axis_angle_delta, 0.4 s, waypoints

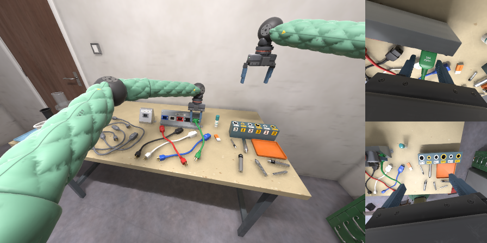R 800 -364 373, 0 0 -100, 0 -100 0, 110. L 876 -83 81, -25 5 -97, -18 -98 0, 52. Camera 155 -4 542, 84 1 -55, 1 -100 0

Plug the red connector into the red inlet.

right position: 0.1 0.0 -0.1; rotation: 0.38 0.90 0.22 0.1
left position: 0.2 -0.1 0.9; rotation: 0.44 0.89 0.14 0.2
